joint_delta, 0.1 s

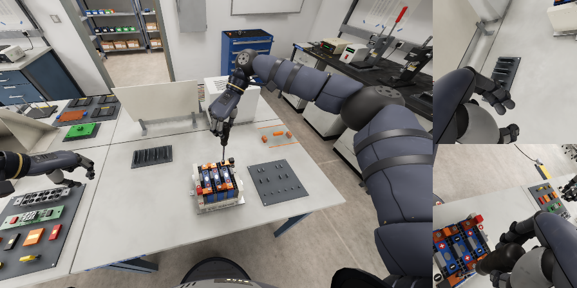R joints 94 23 -90 72 129 -88 -83, 522 -52 303, 0 -1 -100, -66 75 -1, 23, tips 15 28 124, 23 66 125, 6 65 125, -9 40 61, -21 40 55. L joints 110 104 -111 121 97 -56 -21, 392 402 242, -1 0 -100, -82 57 0, 19, tips 15 -30 124, 24 -64 125, 7 -64 125, -10 -40 66, -22 -39 60. Torso joints 863. Base. Camera 129 -2 673, 67 -4 -74, -5 -100 0

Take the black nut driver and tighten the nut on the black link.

R516587473633459691751485t502522493i498489497m500490496r499500497l500500498 L497500495498499507496501t500500500i500500499m500501500r500500500l500500500 T504 B500500500
